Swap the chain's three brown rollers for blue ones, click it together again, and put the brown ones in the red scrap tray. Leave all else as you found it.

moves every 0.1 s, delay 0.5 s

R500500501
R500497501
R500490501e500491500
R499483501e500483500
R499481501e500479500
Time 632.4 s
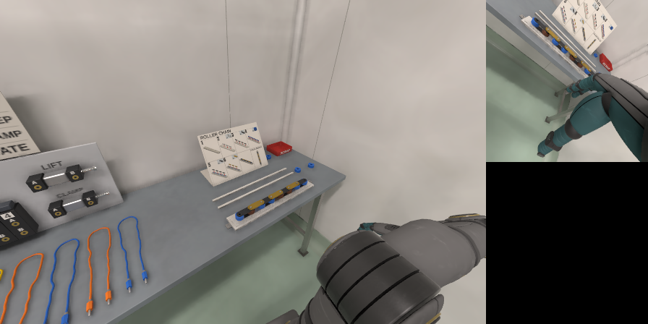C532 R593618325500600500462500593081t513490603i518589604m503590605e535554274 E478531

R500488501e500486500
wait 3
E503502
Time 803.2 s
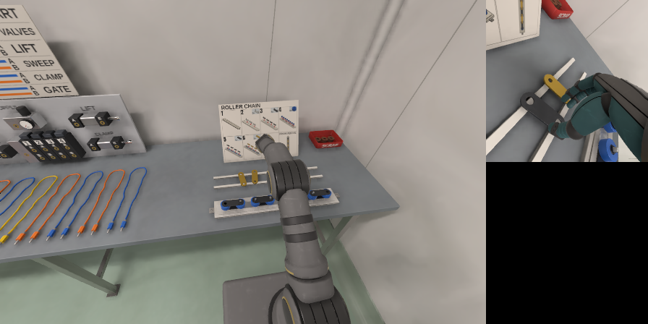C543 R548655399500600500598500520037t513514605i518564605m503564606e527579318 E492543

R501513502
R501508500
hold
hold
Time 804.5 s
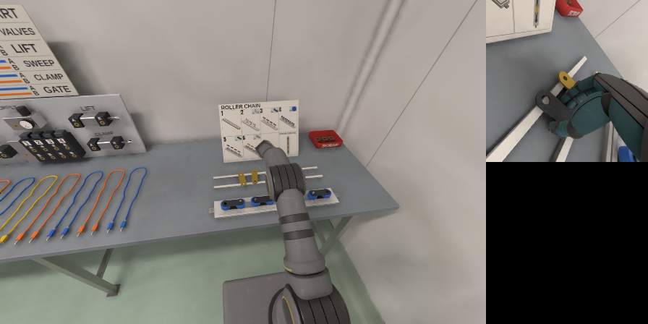C543 R548663402500600500597500524031t513517605i518562605m503560606e527584321 E492543

Rt500503499i500497499m500498499
Rt500510498i499496499m500496499
Rt501516497i499494498m500495498
Rt501517496i499491497m500495498
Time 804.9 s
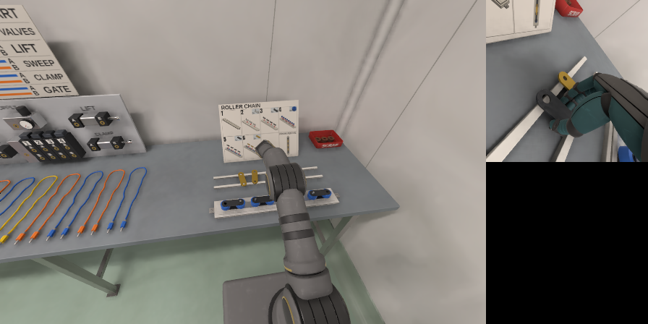C543 R548663402500600500597500524028t513518605i518558606m503558606e527584321 E492543

hold
Rm501495498
Rt501514497
hold
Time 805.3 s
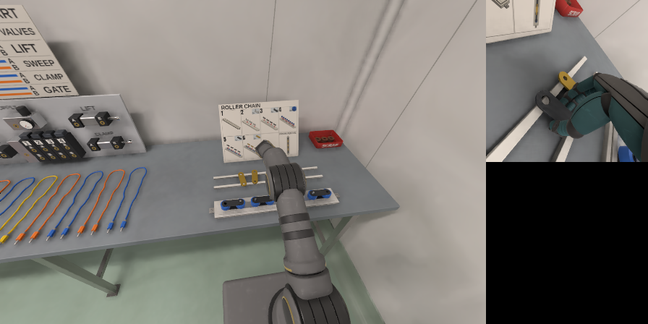C543 R548663402500600500597500524025t513518604i518556605m503557605e527584321 E492543

hold
R500489500
R500478499
R500463495500498500500
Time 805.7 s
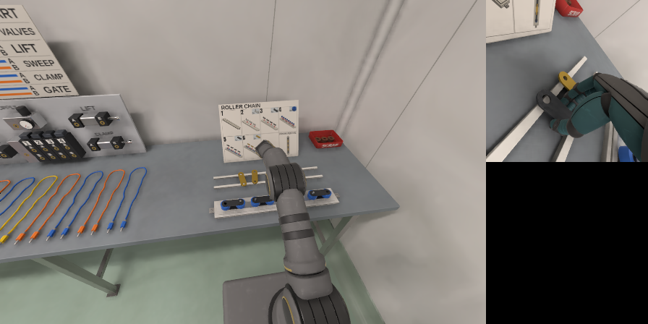C543 R548663402500600500597500524024t513519604i517556605m503557605e527584321 E492543

R500456489500494500500
R500462484500481500500
R500476480500467500500
R500489475500458500500
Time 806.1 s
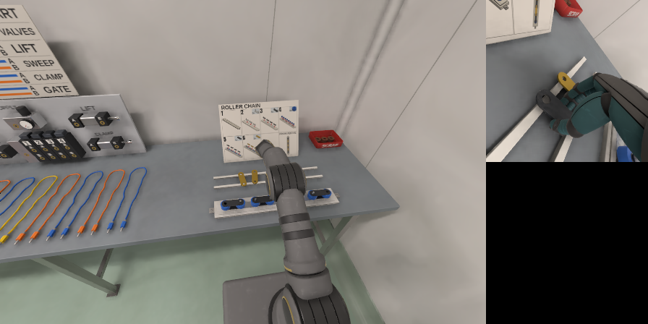C543 R548660402500600500597500524024t513519605i517556605m504556605e527583320 E492543

R500495472500455500500
R499497469500454500500
R499499468499455500500
R500500468499458501500
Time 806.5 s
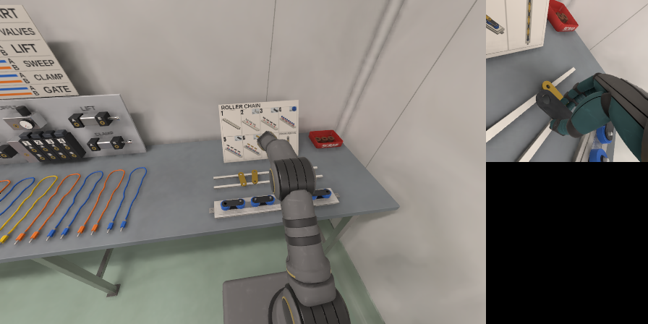C543 R548647397500600500590500543024t513519605i517556605m504556605e529569311 E492543

R500501469499461501500t501513497i500492498
R500502472500463501500
R500503477500465500500
R500504483500469500500
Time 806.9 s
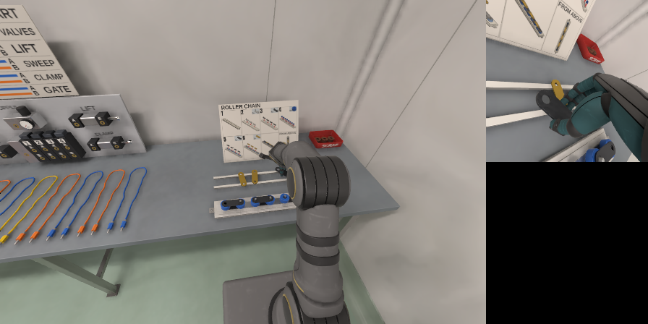C543 R548646388500600500559499581024t513519605i517556605m504556605e533559300 E492543

R500506489500477501500e536505491
R500505494500485502500
hold
R500502499
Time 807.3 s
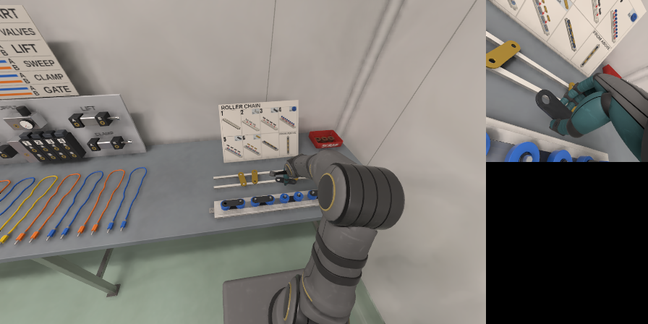C543 R547647376501600500508500600024t513519605i518556605m504556605e546553287 E492543

hold
R500500500
hold
R502500499
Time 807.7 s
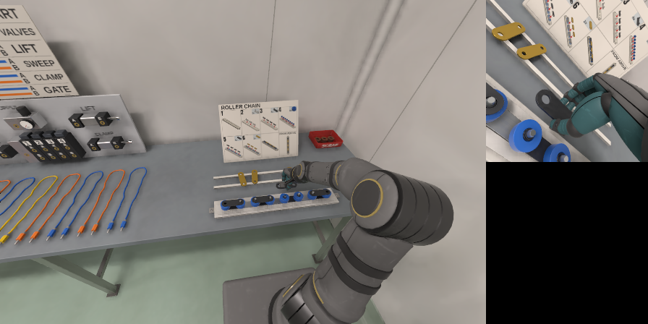C543 R547649372501600500486500599024t513519605i518556605m504556605e554554285 E492543

R505502493
R509503486
R513504481
R514506481
R510509486
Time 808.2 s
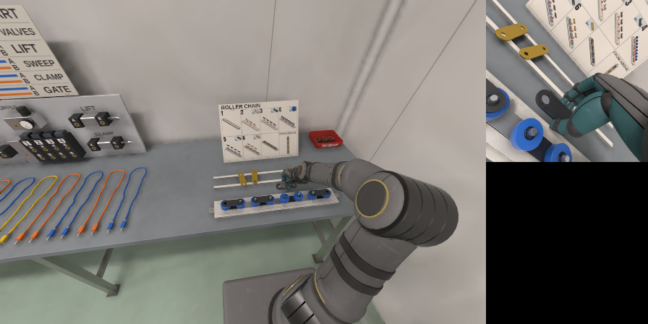C543 R547649372500600500486500599024t513519605i518556605m504556605e556555284 E492543

R505511492
R502511497
R501510500
hold
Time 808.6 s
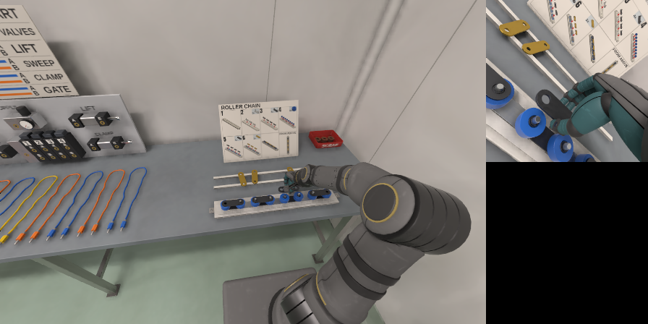C543 R550650368500600500486500599024t513519605i518556605m504556605e558555281 E492543

R500503502
R499501501
R499500500
R499500499
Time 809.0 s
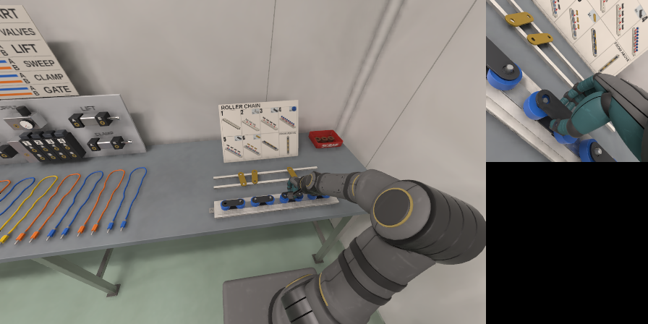C543 R552654364500600500486500599024t513519605i518556605m504556605e561555281 E492543

R500500498
R501500499
R502500500
hold
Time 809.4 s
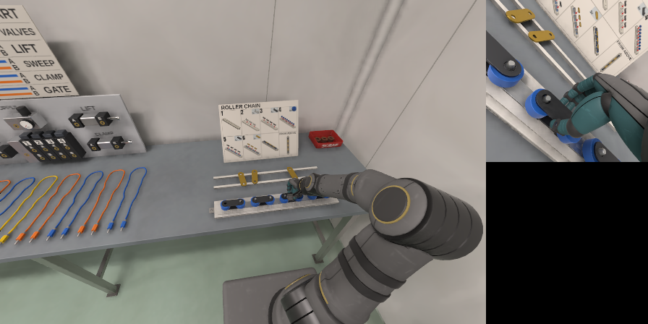C543 R552656365500600500486500599024t513519605i518556605m504556605e561556281 E492543

R501500502
hold
R499500502
hold
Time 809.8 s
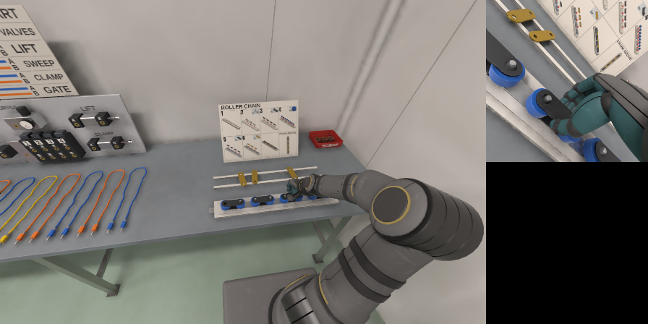C543 R552656364500600500486500599024t513519605i518556605m504557605e561556281 E492543

R500500500
hold
hold
Rt502514497m499495499
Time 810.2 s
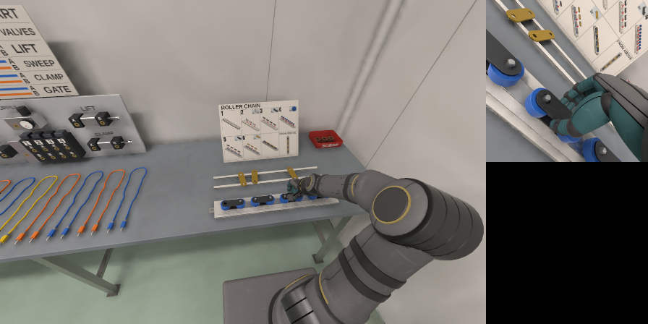C543 R553656364500600500486500599024t513519605i518556605m504556605e561556281 E492543

hold
hold
Rt501509498i500495499m500497499
Rt500502500i500499500m501499500
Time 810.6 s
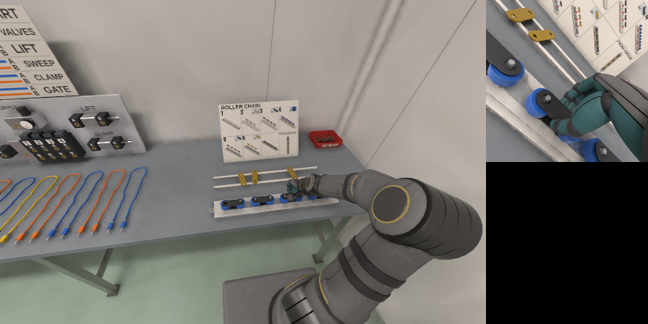C543 R553656364500600500486500599024t513519605i518556605m504556605e561556281 E492543

Rt500499500i500501500m501501500
Rt500498500i500501500m501502500
Rt500498500i500502500m500502500
Rt500498500i500503500m500503500
Rt500494500i500508500m500507500
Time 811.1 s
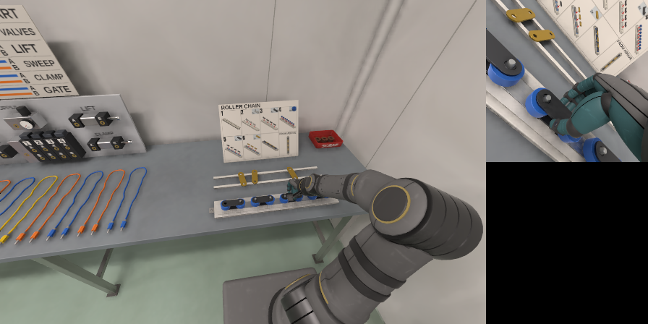C543 R553656364500600500486500599025t513519605i518556606m503557605e561556281 E492543

Rt500496500
hold
hold
hold
hold
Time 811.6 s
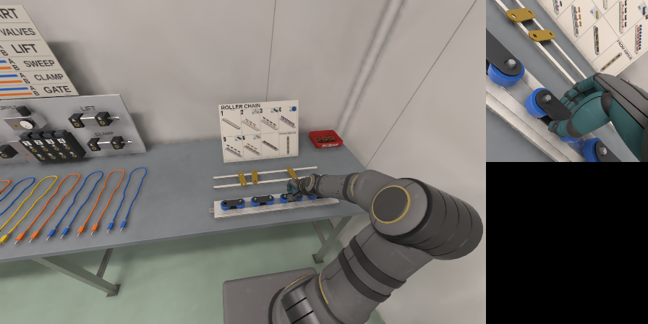C543 R553656364500600500486500599031t513516605i518559606m503560606e561556281 E492543

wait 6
R500490501t500502500i500498500m500499500
R501481502500502500500
R503476509500510500500
R504479516500519500500
R505485522500524500500
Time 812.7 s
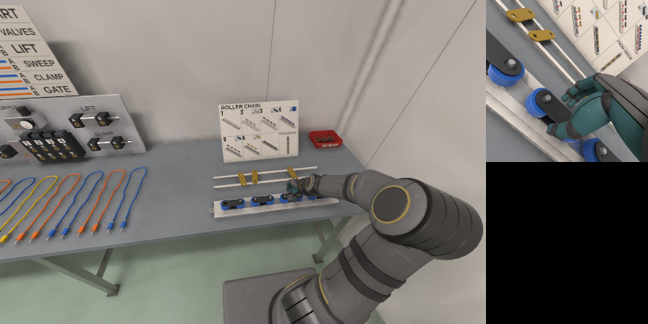C543 R553656364500600500486500599040t513513605i518566606m504565606e561556281 E492543

R505490523500525500500
R506494522500525500500e472501518
R508496523500527499500e476504521
R510499529500534499500e474509528
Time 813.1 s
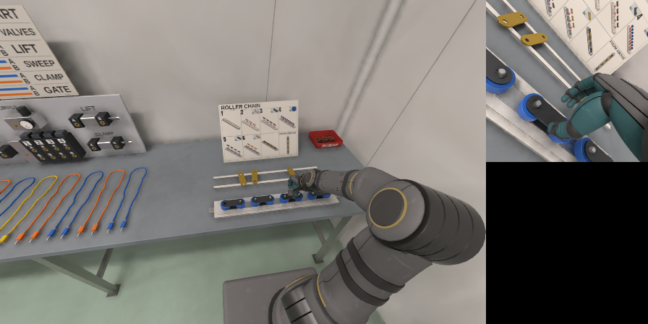C543 R553649367500600499496500600037t513514605i518564606m504564606e554553280 E492543

R512499535500540499500
R512499539500544499500
R513500540500545498500
R513502539500545498500
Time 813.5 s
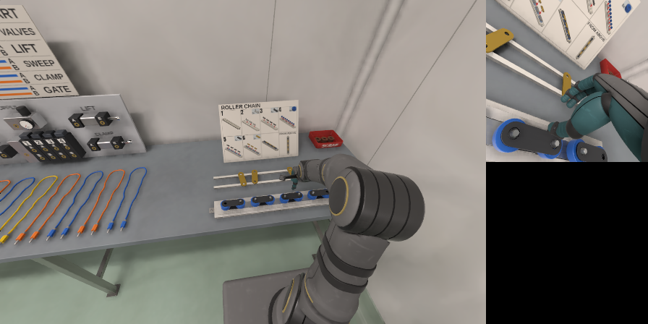C543 R555647375499600499527501596037t513514605i518564606m504564606e543553287 E492543

R511506536500543499500
R509512531500538499500
R507518523500529499500
R505521514500516499500
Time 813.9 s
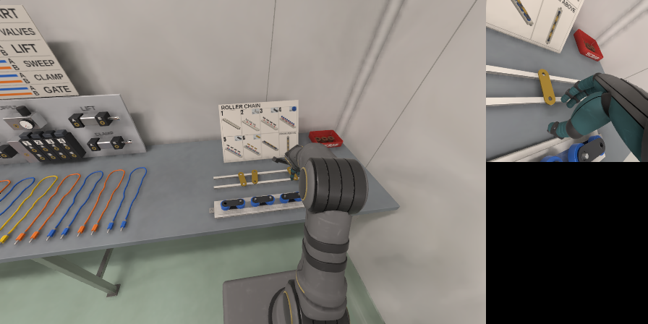C543 R559646386498600499566502575037t513515605i518564606m504564606e537557296 E492543

R503519507
R501512502501501500500
hold
R500501500
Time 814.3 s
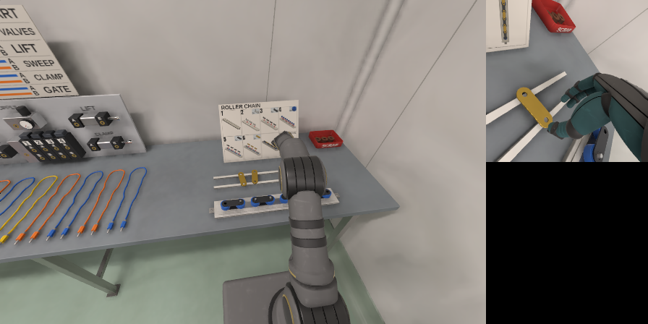C543 R563648398499600500594501533037t513515605i518564606m504564606e532571313 E492543

hold
hold
R501505503
R501510507
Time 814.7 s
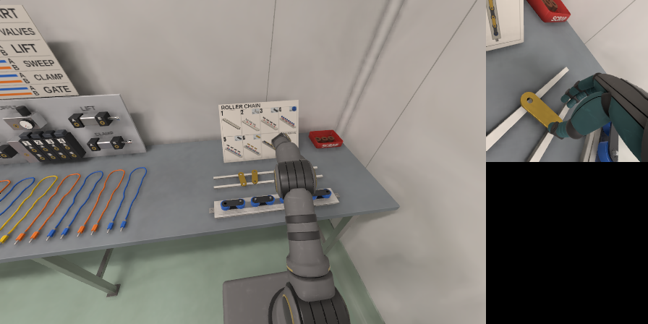C543 R563654401500600500597500524037t513515605i518564606m504564606e531579319 E492543

R501517509
R500519509500499500500
R500518505
R500514502
hold
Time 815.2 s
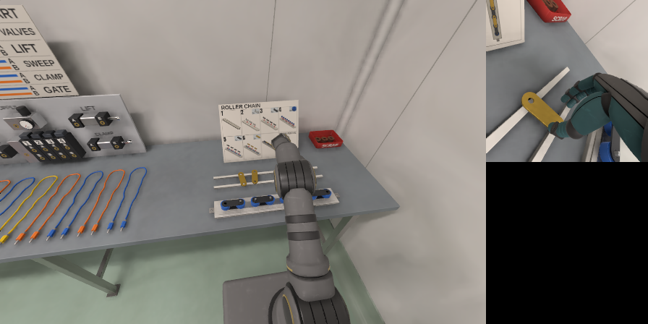C543 R563655402500600500597500524037t513515605i518564606m504564606e531580319 E492543

hold
R500500500
hold
hold
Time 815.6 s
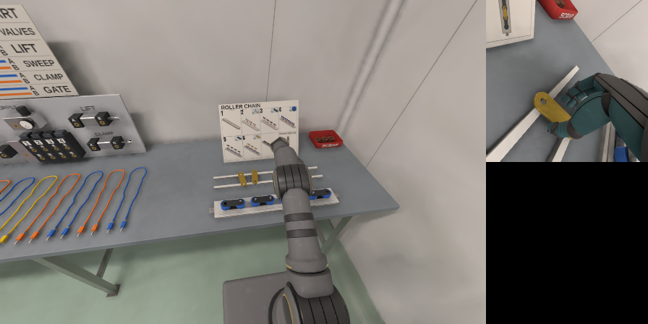C543 R563662404500600500597500524037t513515605i518564606m504564606e531586323 E492543

Rt499505500i500494500m500494500
hold
Rt500505500i500494500m500494500
Rt500505500i500494500m500494500
Rt500501500i500494500m500494500
Rt500502499i500498499m500499499
Rt501508498i500496498m500499498
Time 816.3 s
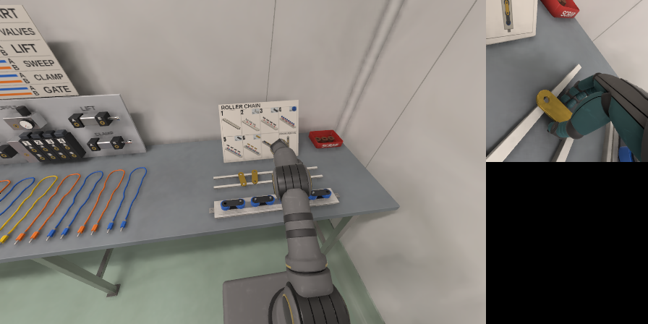C543 R563663404500600500597500525036t513515605i518563606m504564606e531586323 E492543

Rt501515496i499494497m500498498
Rt501517496i499491498m500496499
Rt501515497
Rm500495499
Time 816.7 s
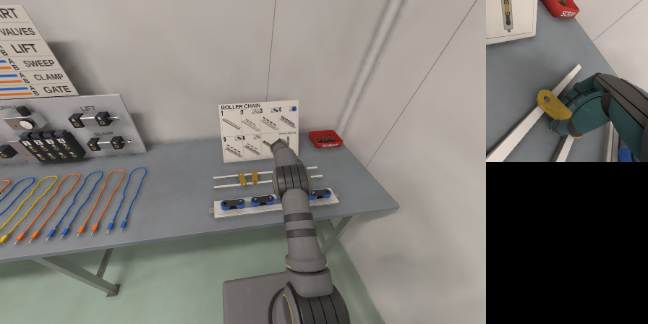C543 R563663404500600500597500525026t513518605i518556606m504556606e531586323 E492543

Ri500490497
Rm500495498
hold
hold
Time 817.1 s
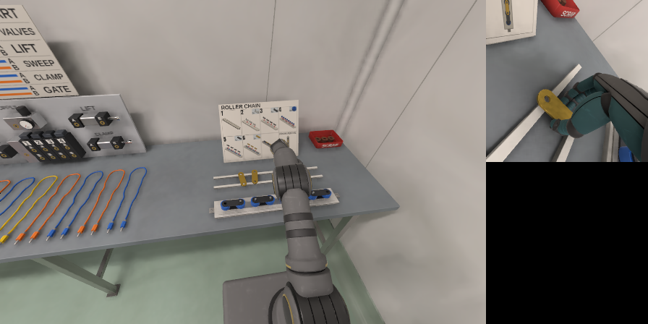C543 R563663404500600500597500525024t513520604i518557605m503558605e531586323 E492543

R501490500
R501478499
R500463495500498500500
R500456489500494500500t501513497i499492498m500496499
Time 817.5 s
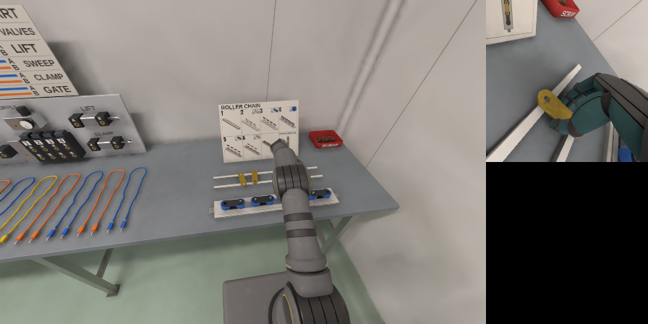C543 R563663404500600500597500525024t513520605i518556605m503557605e531586323 E492543

R500462483500481500500
R501476479500468500500
R500489475500458500500
R500495472500455500500
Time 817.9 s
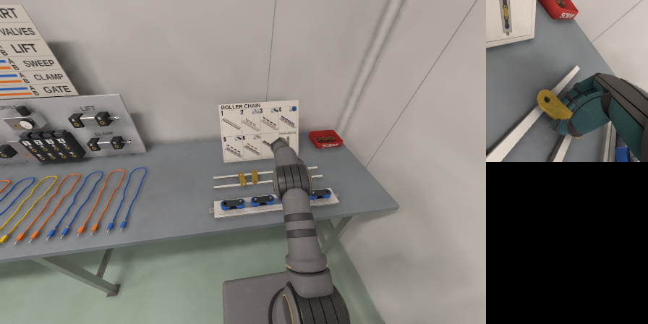C543 R563660404500600500597500525024t513520605i518556605m503557605e531585322 E492543

R499497469500455500500
R499499468500455500500
R499500468500458501500
R500500469500461501500
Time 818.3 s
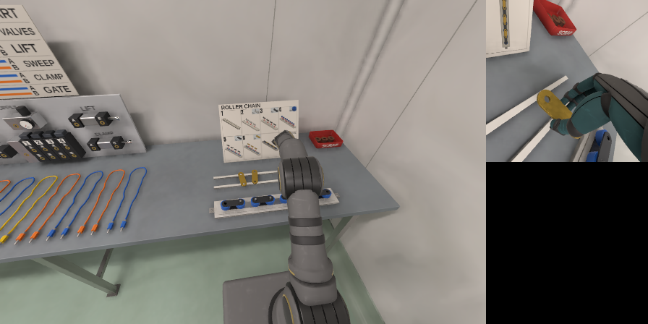C543 R563647398500600500587500549024t513520605i517557605m503557605e533567309 E492543

R501501471500463500500e545495470
R501503475500463500500e549502473
R500504482500468501500e547508479
R500505489500477501500e539510486
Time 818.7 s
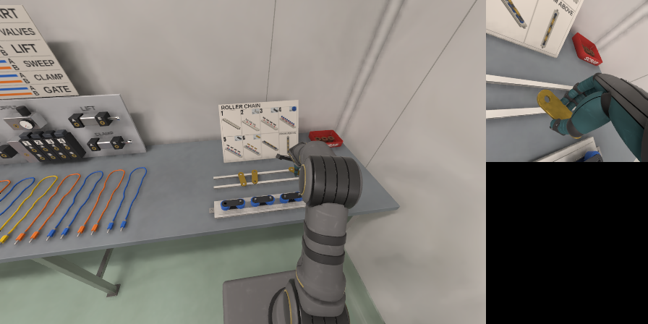C543 R563646387500600500547500588024t513520605i517557605m503557605e543557296 E492543

R500504495500487502500e525509493
R500503498500494501500e513505497
hold
hold
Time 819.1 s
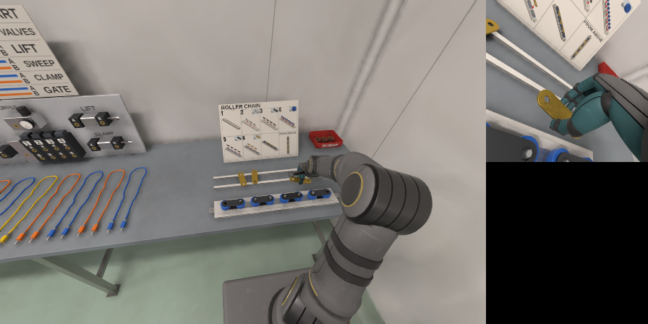C543 R563647378501600500508500600024t513520605i517557605m503557605e554556288 E492543

hold
R505501494
R509503487500499501500
R513505481
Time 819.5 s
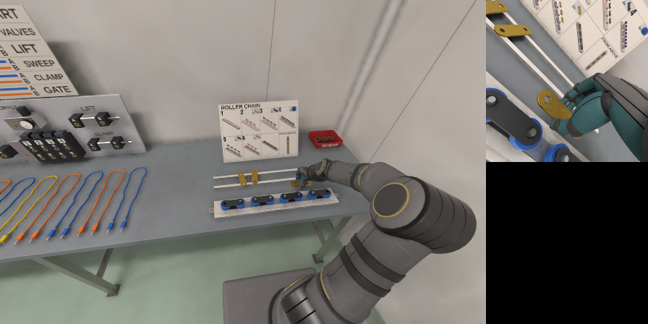C543 R563649375500600500486500599024t513520605i517557605m503557605e565558284 E492543

R513506480
R510508485500499500500
R506510491
R502508498
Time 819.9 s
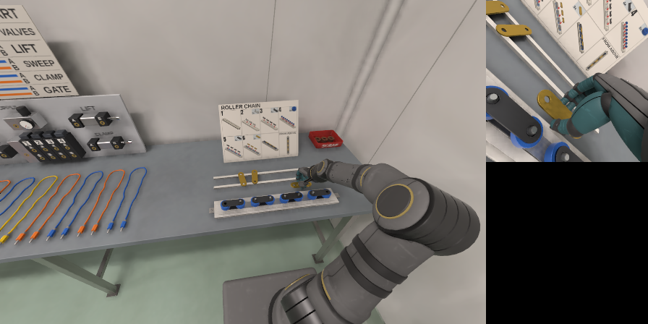C543 R564650373500600500485500599024t513520605i517557605m503557605e566559282 E492543

R500505501499500500500
R499501501
R499500500
R499501499
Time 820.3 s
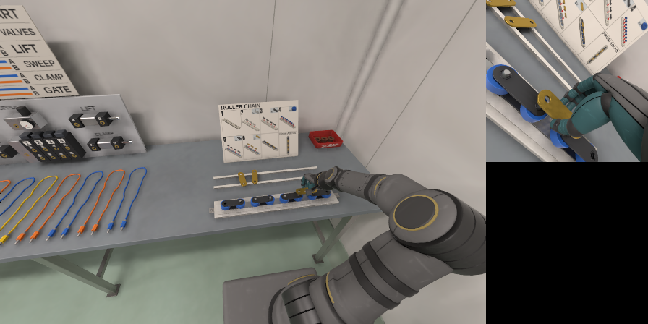C543 R568652367500600501484499599024t513520605i517557605m503557605e570559278 E492543

R500501499t500513497i500492498
R501501499
R502500500
R502500501
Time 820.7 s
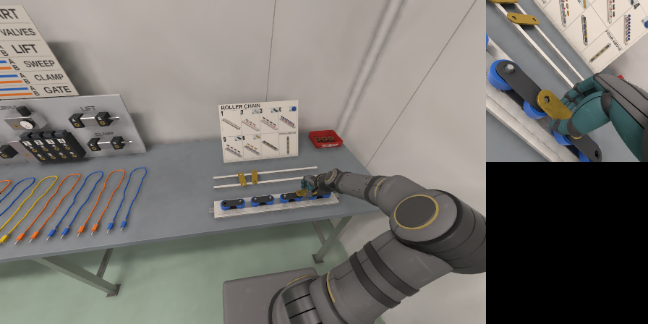C543 R568654367500600500484500599024t513520605i517556605m503557605e570560279 E492543

R501500502
R500500502
R499500502
R499500501
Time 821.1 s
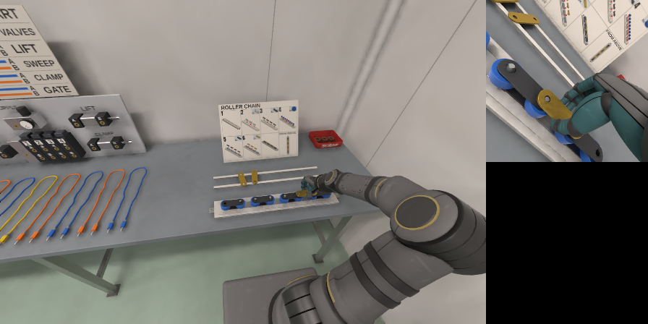C543 R568654366500600500484500599024t512520605i517557605m503557605e570560279 E492543

R499500500
hold
R500500499
R500500500
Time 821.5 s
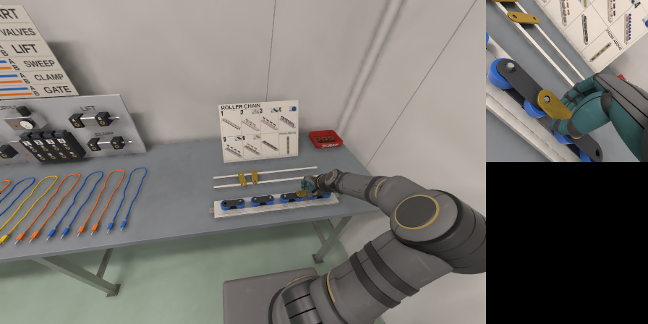C543 R568654367500600500484500599024t512520605i517556605m503557605e570560279 E492543

hold
R500501501
hold
hold
hold
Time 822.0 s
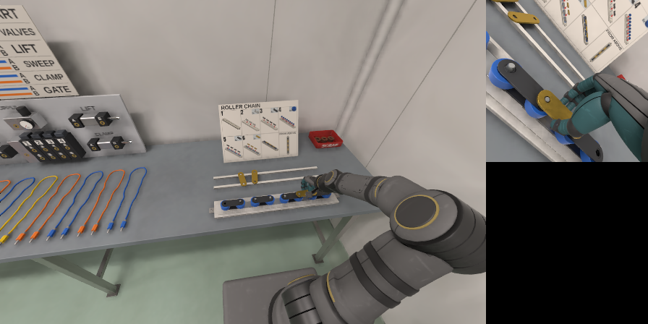C543 R568654366500600500484500599024t512520605i517556605m503557605e570560279 E492543

Rt500510498i500494499m500497499
Rt500503500i500498500m500499500
Rt500499500i500501500m500501500
Rt500499500i500501500m500501500
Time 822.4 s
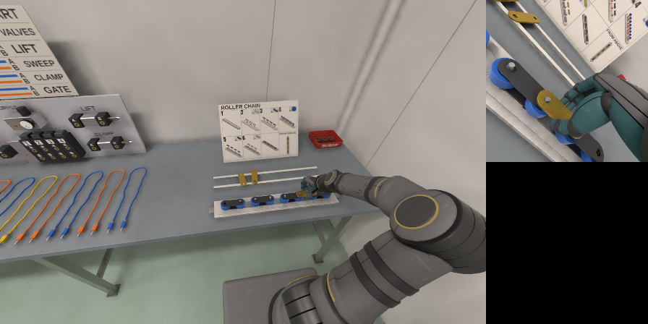C543 R568655367500600500484500599024t512520605i517557605m503557605e570560279 E492543

Rt500498500i500502500m500502500
Rt500498500i500503500m500503500
Rt500496500i500504500m500504500
Rt500497500m500504500
Rt501499500
hold
Rt501501500
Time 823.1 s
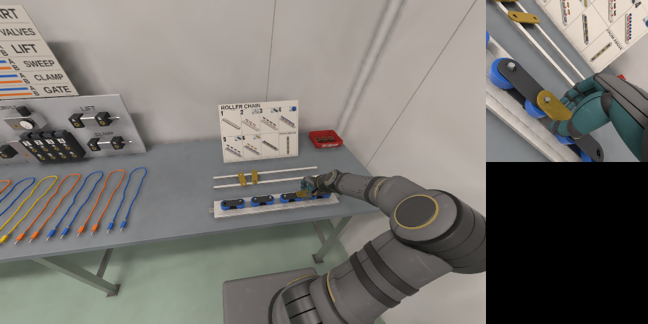C543 R568655367500600500484500599030t512517605i518559606m503559606e570560279 E492543

hold
R500499500
R501497500
R501495500
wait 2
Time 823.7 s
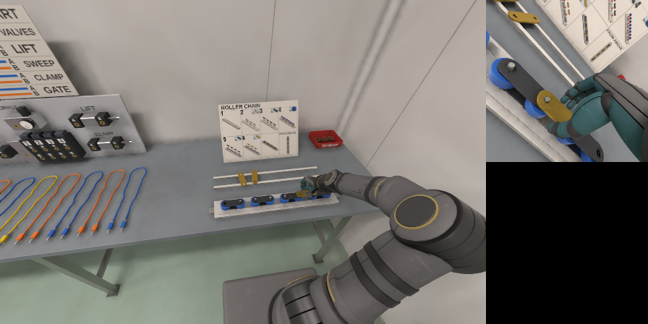C543 R568655367500600500484500599035t513515605i518562606m503563606e570560279 E492543

hold
Rt500504500i500496500m501496500
Rt500506500i500493500m501494500
Rt500507500
Rt500506500i500493500m500494500
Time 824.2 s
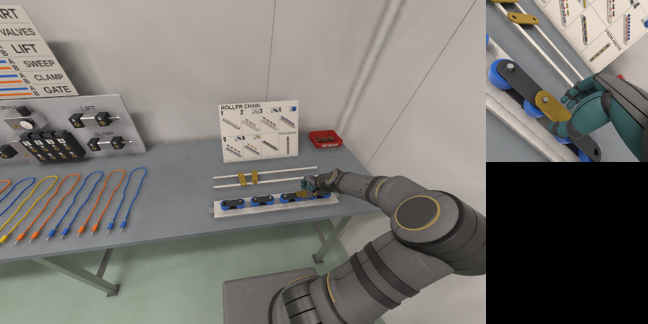C543 R568653366500600500484500599035t513515605i518562606m503563606e570560279 E492543

Rt500501499i500498499m500494499
Rt500503499i500496499m500499499
Rt501510498i500493498m500498499
Rm500499499
Ri500494499
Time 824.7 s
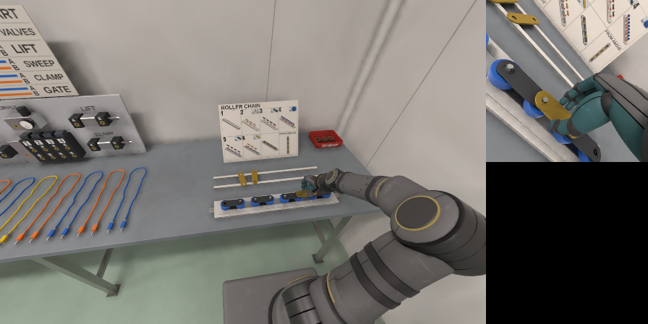C543 R568653366500600500484500599026t513519605i518557606m504558606e570560279 E492543

R500502500m500498499
R500505500i500496499m500498500
R500507500t500507498i500495499m500498500
R500509500
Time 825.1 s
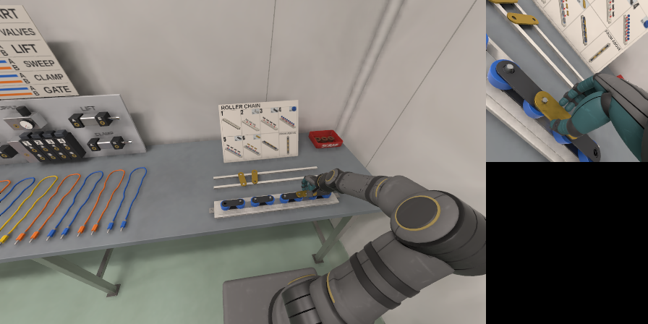C543 R568653366500600500484500599023t513520605i518556606m504556605e570560279 E492543

R500510500t500509497i499494498m500497499
Rt501511497i499493498
R501510500
Rt501513496i500492497m500497499
hold
